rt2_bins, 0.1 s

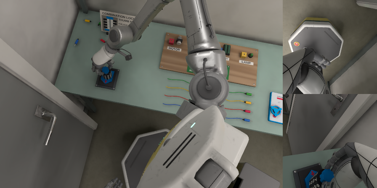R 525 -240 898, -1 0 -100, 52 85 0, 26, tips 15 28 134, 25 70 135, 6 70 135, -11 46 61. L 216 181 728, -13 -99 2, 16 -1 99, 104, tips 9 10 133, 25 -112 135, 6 -113 135, -11 -113 131. Base. Camera 162 35 1920, 14 -25 -96, -85 -52 1

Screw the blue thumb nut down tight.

0 128 129 128 129 128 88 229 128 128 128 128 128 128 128 128 128 128 128 128 128 128 128 128 128 128 0 128 128 128 128 128 128 128 128 128 128 128 128 128 128 128
